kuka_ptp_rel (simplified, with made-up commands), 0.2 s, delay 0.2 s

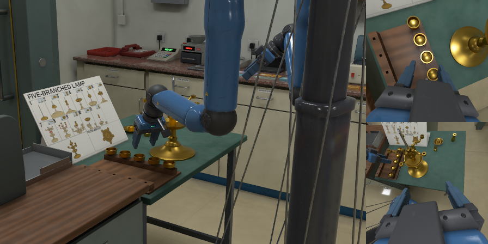R joints 45 -9 139 48 -110 -54, 384 -301 323, 58 40 -71, 56 -83 0, 94. L joints -10 -7 103 2 -67 -5, 494 131 110, 48 -13 -87, -25 -97 0, 58. Torso joints 729. Base. Camera -761 1186 673, 68 -68 -28, -70 -71 2

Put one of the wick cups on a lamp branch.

R: PTP_REL {A1 -0.08, A2 0.04, A3 -0.06, A4 -0.05, A5 0.03, A6 0.03}
L: PTP_REL {A1 0.01, A2 0.06, A3 -0.08, A4 0.01, A5 0.00, A6 -0.01}
